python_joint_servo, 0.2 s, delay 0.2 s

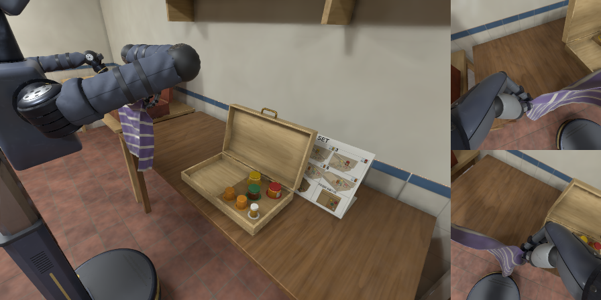R joints 109 29 -94 120 84 -76 106, 430 8 397, -24 31 -92, 95 -9 -28, 0, tips 11 48 123, 23 49 125, 3 53 127, -12 47 122, -28 49 109. L joints 66 85 -61 110 103 -65 26, 458 336 353, -25 -41 -88, -97 13 21, 0, tips 16 -45 124, 22 -52 126, 3 -46 124, -13 -46 122, -27 -49 109. Torso joints 817. Base. Camera -29 -849 708, 65 56 -51, 66 -75 2
right.servo_j([1.901, 0.507, -1.634, 2.088, 1.465, -1.321, 1.858])
right.gripper.move(0.000)
right.move_thumb(0.011, 0.048, 0.123)
right.move_index(0.023, 0.049, 0.125)
right.move_middle(0.003, 0.053, 0.127)
right.move_ring(-0.012, 0.047, 0.122)
right.move_little(-0.028, 0.049, 0.109)
left.servo_j([1.152, 1.482, -1.056, 1.918, 1.806, -1.127, 0.448])
left.gripper.move(0.000)
left.move_thumb(0.016, -0.045, 0.124)
left.move_index(0.022, -0.052, 0.126)
left.move_middle(0.003, -0.046, 0.124)
left.move_ring(-0.013, -0.046, 0.122)
left.move_little(-0.027, -0.049, 0.109)
torso.move(0.817)
base.move(0.000, 0.000, 0.000)

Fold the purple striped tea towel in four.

right.servo_j([1.826, 0.584, -1.628, 2.176, 1.437, -1.223, 1.806])
right.move_thumb(0.019, 0.077, 0.108)
right.move_index(0.018, 0.030, 0.116)
right.move_middle(0.005, 0.042, 0.120)
left.servo_j([1.206, 1.449, -1.018, 1.843, 1.822, -1.369, 0.335])
left.move_thumb(0.019, -0.074, 0.107)
left.move_index(0.019, -0.030, 0.117)
left.move_middle(0.005, -0.040, 0.121)
left.move_little(-0.028, -0.049, 0.109)
